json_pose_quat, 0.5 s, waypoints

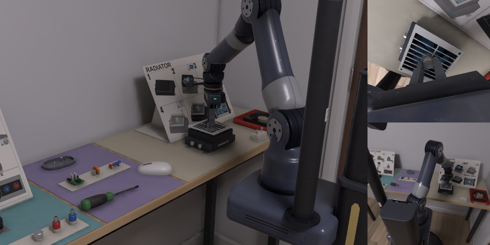R 462 -204 87, 0 0 -100, 66 -75 0, 25. Base. Camera -452 1210 692, 56 -76 -34, -80 -60 3
{"arm": {"position": [0.462, -0.204, 0.087], "rotation": [0.001, -0.935, -0.356, 0.002], "gripper": 0.025}, "base": [0.000, 0.000, 0.000]}

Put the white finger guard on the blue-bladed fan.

{"arm": {"position": [0.462, -0.204, 0.076], "rotation": [0.001, -0.936, -0.352, 0.003], "gripper": 0.019}}
